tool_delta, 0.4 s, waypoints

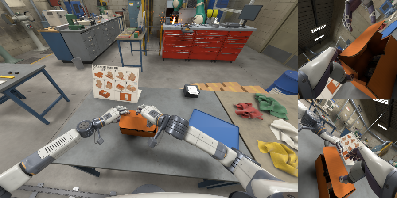R -31 459 307, -29 89 34, -63 -45 63, 72, tips 15 4 125, 21 90 126, 4 90 125, -12 91 122, -27 92 108. L -157 539 381, 48 72 50, -61 68 -40, 53, tips 14 -14 124, 21 -85 126, 4 -79 125, -12 -76 122, -27 -78 109. Base. Head -2 45. Camera 1459, 0 71 71, 100 0 0

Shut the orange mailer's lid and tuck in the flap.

R500498524484503502501t500500500i500500500m500500500r500500500l500500500 L501500500500500500501t501503500i500505500m500500500r500500500l500500500 B500500500
